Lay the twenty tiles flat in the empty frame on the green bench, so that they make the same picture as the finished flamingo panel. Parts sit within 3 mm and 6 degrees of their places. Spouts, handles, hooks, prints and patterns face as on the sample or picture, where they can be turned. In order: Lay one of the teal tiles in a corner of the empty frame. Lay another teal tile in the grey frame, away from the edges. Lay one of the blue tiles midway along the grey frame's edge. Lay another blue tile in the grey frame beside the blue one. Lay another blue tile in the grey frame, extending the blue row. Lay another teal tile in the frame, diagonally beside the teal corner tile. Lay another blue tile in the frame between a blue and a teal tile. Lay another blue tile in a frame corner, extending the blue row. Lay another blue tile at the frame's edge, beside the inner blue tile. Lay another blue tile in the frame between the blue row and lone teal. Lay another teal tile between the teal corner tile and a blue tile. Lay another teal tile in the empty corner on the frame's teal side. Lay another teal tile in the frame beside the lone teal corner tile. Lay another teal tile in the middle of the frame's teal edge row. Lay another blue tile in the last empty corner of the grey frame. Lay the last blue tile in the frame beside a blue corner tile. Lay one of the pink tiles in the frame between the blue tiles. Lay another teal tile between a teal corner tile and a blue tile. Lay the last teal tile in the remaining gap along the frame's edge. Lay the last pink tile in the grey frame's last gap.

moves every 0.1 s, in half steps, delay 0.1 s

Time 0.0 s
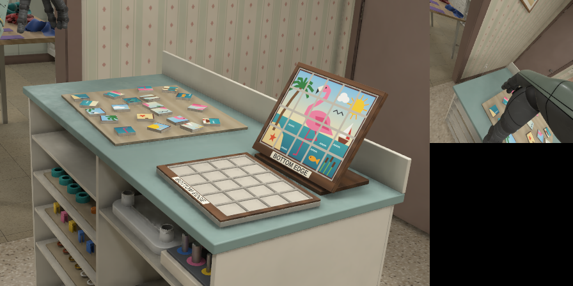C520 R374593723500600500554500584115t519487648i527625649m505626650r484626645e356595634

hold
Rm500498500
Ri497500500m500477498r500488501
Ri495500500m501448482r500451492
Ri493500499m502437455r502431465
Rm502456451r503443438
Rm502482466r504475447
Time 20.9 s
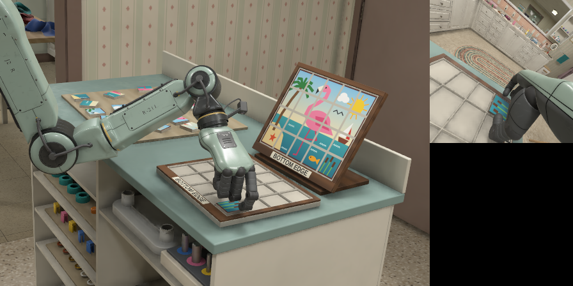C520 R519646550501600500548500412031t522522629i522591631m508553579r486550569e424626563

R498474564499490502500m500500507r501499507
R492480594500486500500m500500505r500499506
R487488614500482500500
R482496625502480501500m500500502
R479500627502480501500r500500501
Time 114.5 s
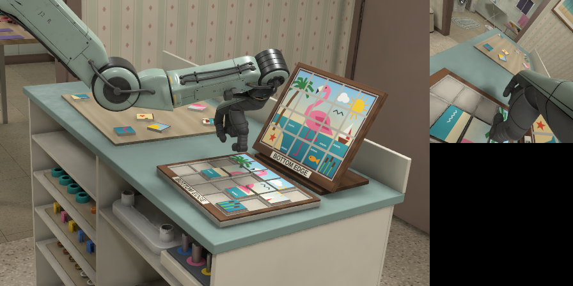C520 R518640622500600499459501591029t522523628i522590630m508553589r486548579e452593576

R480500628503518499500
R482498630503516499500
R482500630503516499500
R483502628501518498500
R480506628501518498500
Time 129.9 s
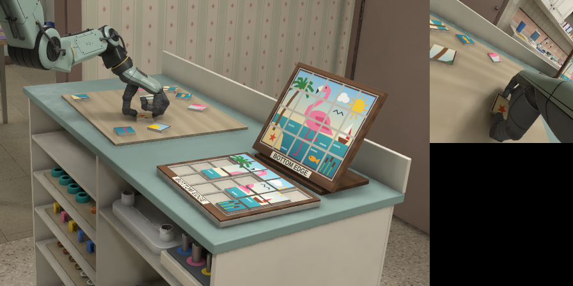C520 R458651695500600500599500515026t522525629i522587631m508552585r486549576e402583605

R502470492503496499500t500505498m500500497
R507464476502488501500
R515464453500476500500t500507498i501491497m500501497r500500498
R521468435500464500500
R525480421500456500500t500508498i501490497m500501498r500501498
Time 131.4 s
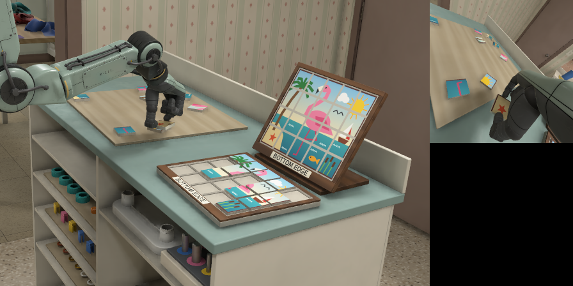C520 R475640644500600500539500592027t522525630i522587631m508554576r486551568e398595565

R528500416500452500500
R528500412499450502500
R529502406497446501500
R534506399497442501500
R535510397497442501500
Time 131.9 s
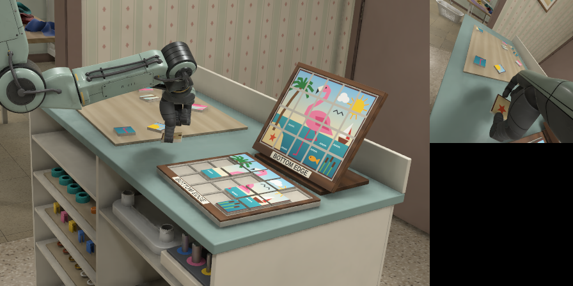C520 R483641619500600501491499600027t522525630i522587631m508554576r486551568e409594564

R534512399496444502500
R528514412496450502500
R520514433496462502500
R513514456495474501500
R507510476496486500500
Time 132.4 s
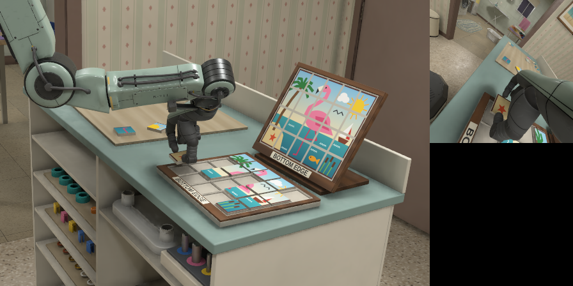C520 R490644598500600501452499588027t522525630i522587631m508554576r486551568e424589562

R503506490497494501500
hold
hold
R499500502498500499500
hold
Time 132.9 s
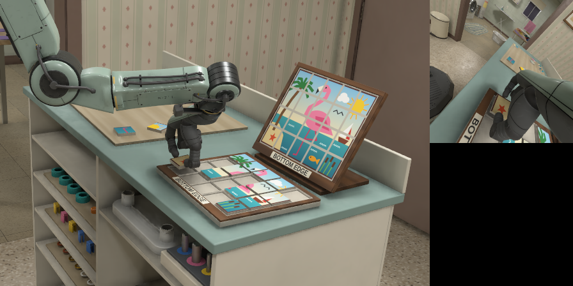C520 R490645596500600500450500587027t522525630i522587631m508554576r486551568e425589562

hold
R499508502
R501516503
R501520503
R500516500
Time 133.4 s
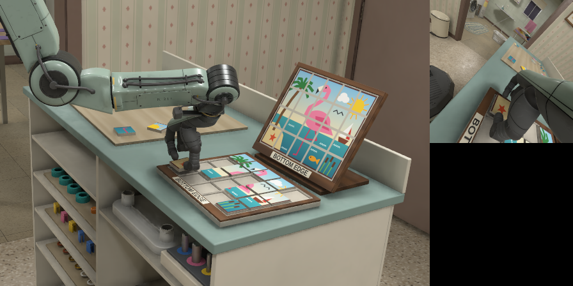C520 R490648597500600500450500587027t522525630i522587631m508554576r486551568e425589562

R500512500
R500508500
R500504500
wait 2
Rt500506498i501494498
Rt499500500i500499500
Rt500499500i500501500
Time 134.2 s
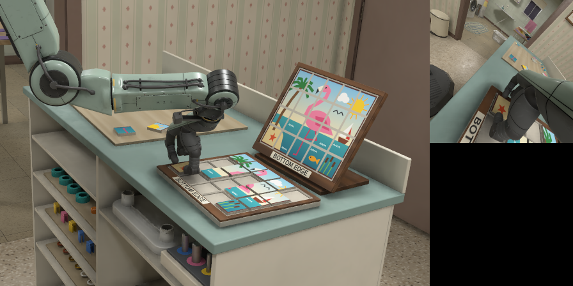C520 R490650597500600500450500587028t522524630i522587631m508554576r486551568e425589562

hold
Rt500498500i500502500
R500502500t500498500i500502500
Rt500498500i500502500
Ri500503501
R500498500i499503501
R500492500
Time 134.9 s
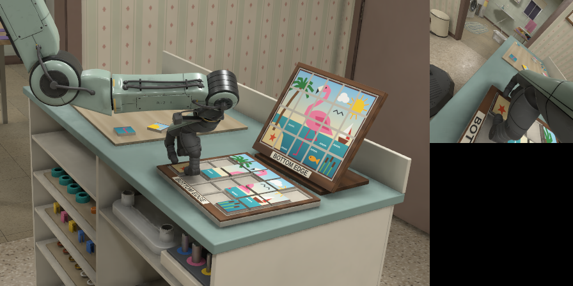C520 R490650597500600500450500587032t522521630i523589630m508554576r486551568e425589562

R498484503
R496474507t500501500i500499500m500499505r500498504
R485470521t500501499i500499499m500500507r500499506
R472470542i500499499m500500507r500499506
R458474566m500500507r500499507
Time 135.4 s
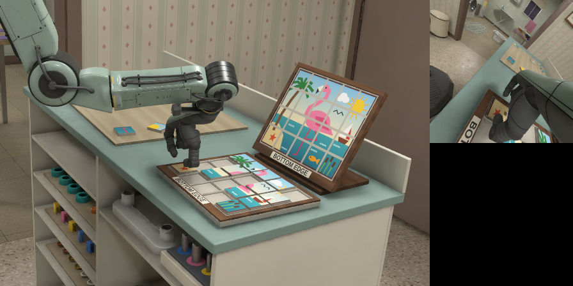C520 R488644600500600499450500587031t522522629i522590631m508554582r486550572e422590563

R447480587m500499505r500499506
R438490598502502501500m500499504
R436496601
R432500604
R432500604m500500501
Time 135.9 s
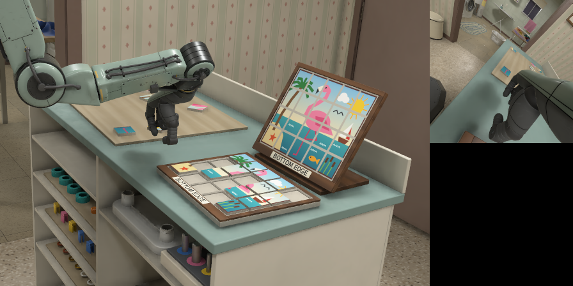C520 R472640625500600499451501587030t522522629i522590630m508553589r486549579e412592569

R434500605502502501500
R434500605
R435500603503502499500
R435500603
R434500605
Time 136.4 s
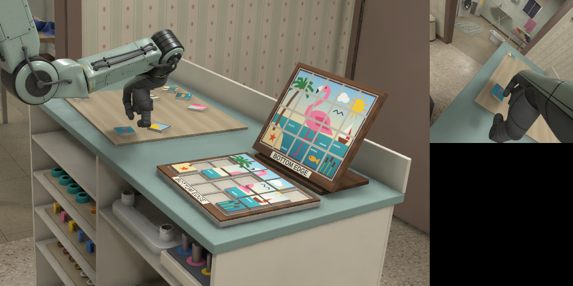C520 R453640653500600499452501588030t522522629i522590630m508553590r486549579e407592575

R435500606
R435500606502502501500
R434500605
R434500605504502500500
R435498606504502500500
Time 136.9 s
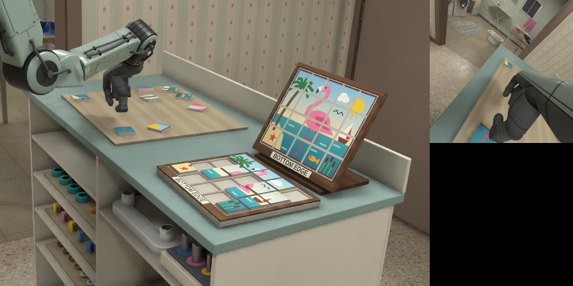C520 R437641679500600498453502588030t522522629i522590630m508553590r486549579e407590585

R436500604
R435500606
R435502606503502499500
R435502606
R437506600
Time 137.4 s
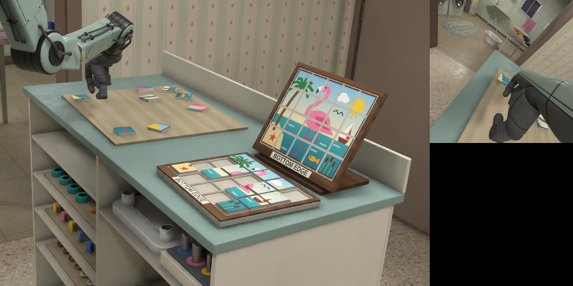C520 R416641710500600499454501589030t522522629i522590630m508553590r486549579e405581608

R441510593503502499500
R451514580
R464514563
R477512542
R488510523
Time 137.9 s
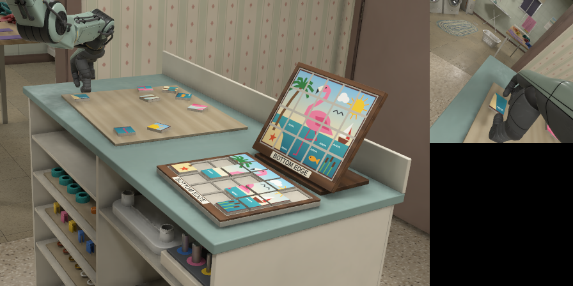C520 R402644731500600499455501589030t522522629i522590630m508553590r486549579e402568626

R497506510
hold
hold
hold
hold
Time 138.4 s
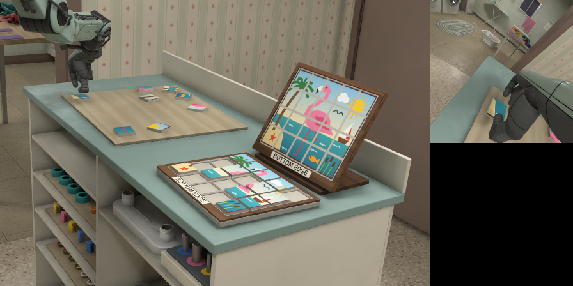C520 R401645734500600500455500589030t522522629i522590630m508553590r486549579e402567627

R501510498
R501520498
R500524500
R500524500
R500518500
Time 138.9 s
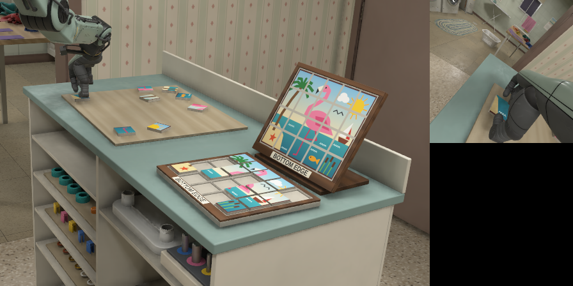C520 R401650733500600500455500589030t522522629i522590630m508553590r486549579e403565629

R500510500
R500506500
hold
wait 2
Rt500504500i500496500
Rt501505500i501495500
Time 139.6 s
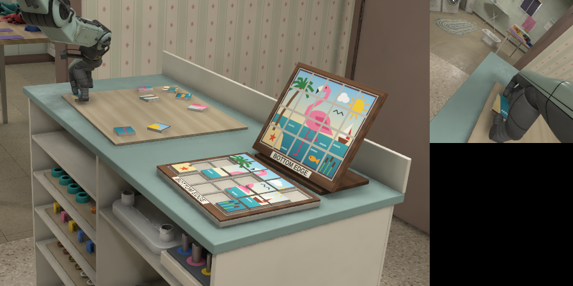C520 R401652734500600500455500589030t522522629i522590630m508553590r486549579e403563631

Ri501495500
Rt500501500i500498499
Rt499502499i500497498m500500497r500500498
Rt500504499i501495499m500500496r500500497
R499496497r500500497
R499490497m500500497r500500498
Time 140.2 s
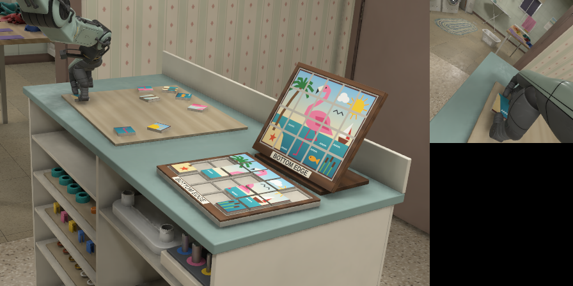C520 R401652734500600500455500589027t522525629i522587630m508553586r486549577e403563631

R501480498
R505470496500502500500t500505498i500495498m500500498r500501498
R512466484500506500500t500506498i500493498m500500498r500501497
R521470466499510502500
R527472456499512502500t500507498i501492497m500500497r500500498
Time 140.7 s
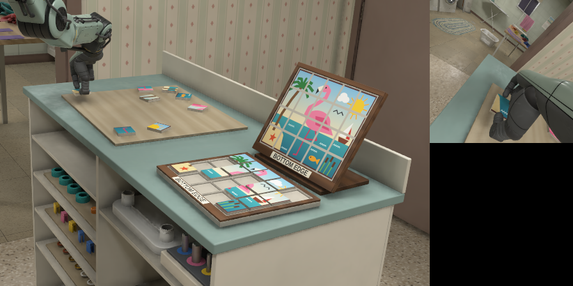C520 R403645731500600500457500591026t522525629i522587631m508553583r486550573e402569625

R533478445500516500500
R542484434500520500500t501509498i502491497m500500497r500501498
R548490426498522499500
R555494414498524499500t501510497i502490496m500501498r500501498
R562500402499528502500
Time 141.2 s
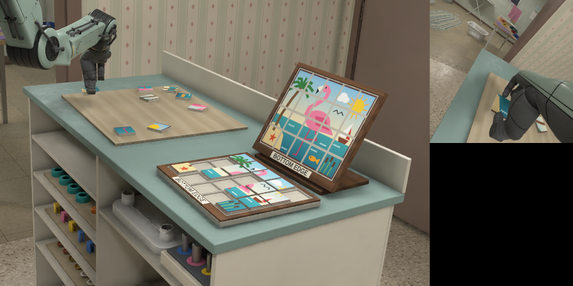C520 R416640711500600500476500597027t522525629i523587631m508553579r486551570e401585601

R566502395499530502500t500511497i501488496m500501498r500501498
R566502395498530499500
R566502395498530499500
R568502396498532499500
R568502396498532499500
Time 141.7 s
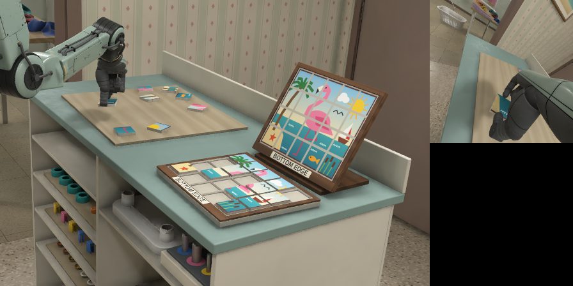C520 R432640686500600501502499600027t522525630i522587631m508554577r486552568e398593581

R566502395497530501500
R566502395497530501500
R568502396498530499500
R568502396498530499500
R569502395498532499500
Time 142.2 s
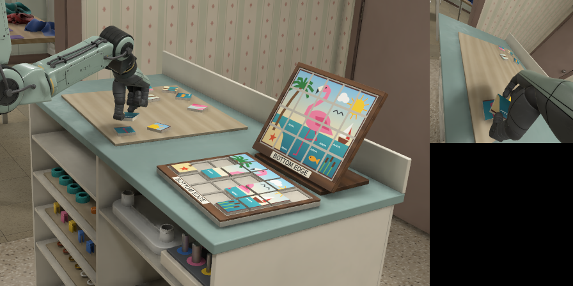C520 R453640654499600501534499594027t522525630i522587631m508554577r486552568e390596561

R568502396497532498500
R568502396497530498500
R568502396498530499500
R569502395498530499500
R569500395497532498500
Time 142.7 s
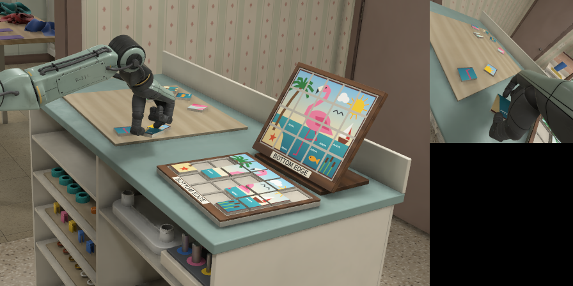C520 R471640626499600501559499581027t522525630i522587631m508554577r486552568e384596556

R567502393496532500500
R568506396497530501500
R568508396498530499500
R565512401498530499500
R559516412498526499500
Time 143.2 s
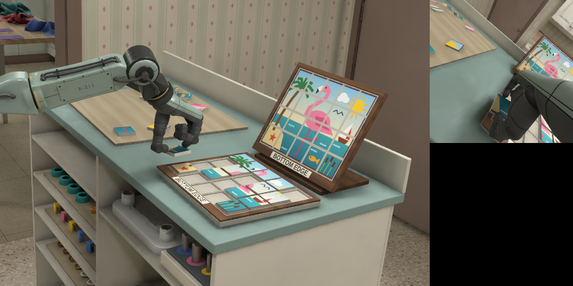C520 R489642598499600501580500560027t522525630i522587631m508554577r486552568e385596557

R547516430497520498500
R534516448497516498500
R521514469498510499500
R511508486498504499500
R505504496498502499500
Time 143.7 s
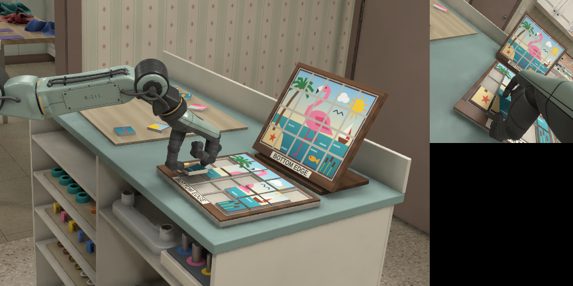C520 R497645586500600501586500550027t522525630i522587631m508554577r486552568e389596557

hold
hold
hold
R500506500
R501514498498498499500
R498518499
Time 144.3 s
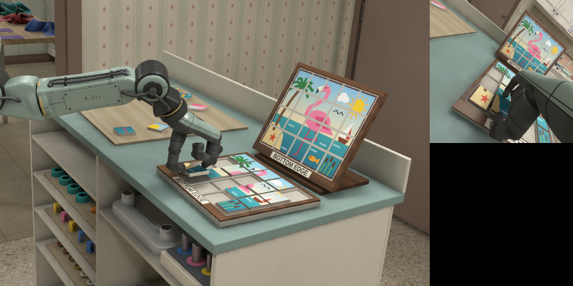C520 R498646586500600500587500550027t522525630i522587631m508554577r486552568e389596557

R500516500500498500500
R500512500
R500506500
Rt500512496m500500499r500500499
R500504500
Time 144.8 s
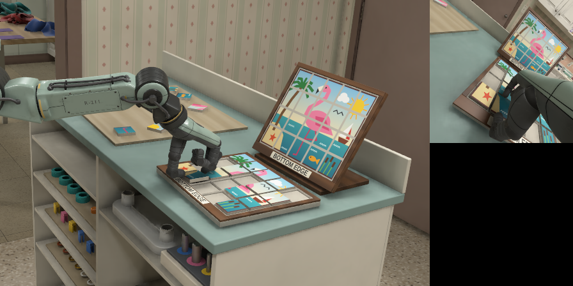C520 R498649586501600500586500551027t522525630i522587631m508554577r486552568e389596557

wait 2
Rt500506498i501494498
Rt500499500i500499500
Ri500501500
Rt500499500
Rt500499500i500502501
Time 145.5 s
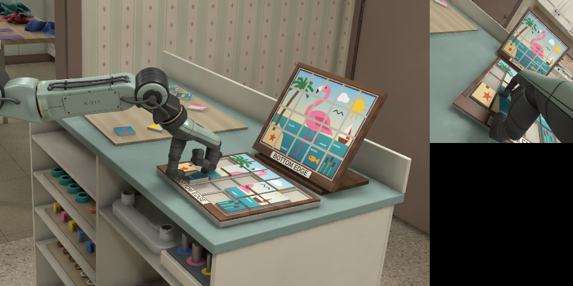C520 R498649586501600500586500551028t522524630i522587630m508554576r486552568e389596557

Rt500498500i500503501
hold
Ri499504501
R499500502
R499496502i499504501
R499486502
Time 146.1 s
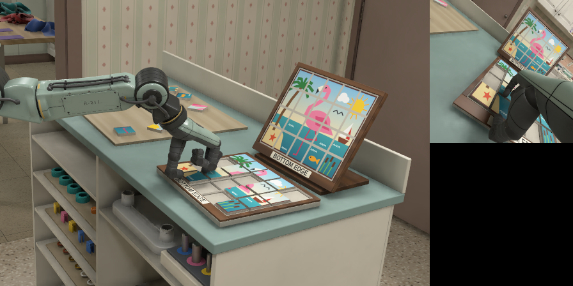C520 R498649586500600500586500551031t522522630i522590631m508554576r486552568e388596557

R497476505
R488470520i500499499m500499506r500498505
R473470540500502500500t499501499i500498499m500500507r500499506
R460474562500504500500m500500507r500499506
R446482582500504500500i500499500m500500507r500499506
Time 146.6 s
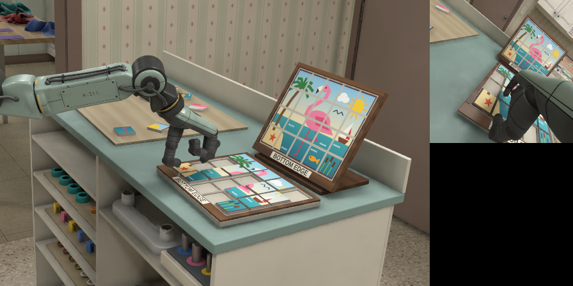C520 R493642592500600500587500550031t522522629i522590630m508554582r486550573e385596557

R439488592500504500500m500499506r500499505
R439496592502504501500r500499504
R441498593502504501500
R442502591502504501500m500500501
R442500591502504501500r500500501
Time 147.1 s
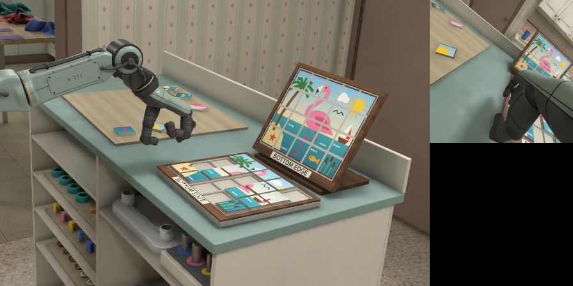C520 R479640614500600499588500547030t521523629i522590630m508553589r486549579e380596553

R442500591502504501500
R442500591502504501500
R438504594502504501500
R436506597502504501500
R440510595501504503500
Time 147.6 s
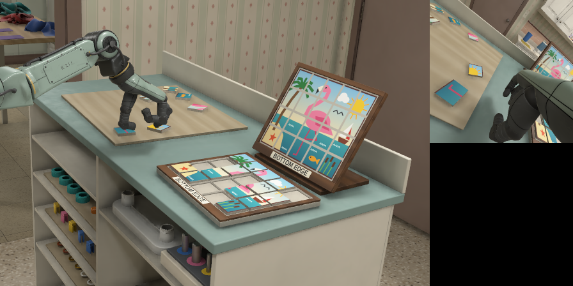C520 R462640639501600499590499543030t521523629i522590630m508553589r486549580e385596555

R444514588501504503500
R455516571
R466514552502502501500
R480512530
R492508514
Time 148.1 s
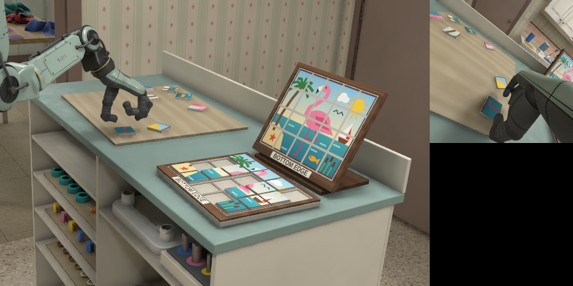C520 R447644661500600499592500539030t521523629i522590630m508553589r486549580e390596566

R498504503
hold
hold
hold
R500502500e500492500
Re498484499
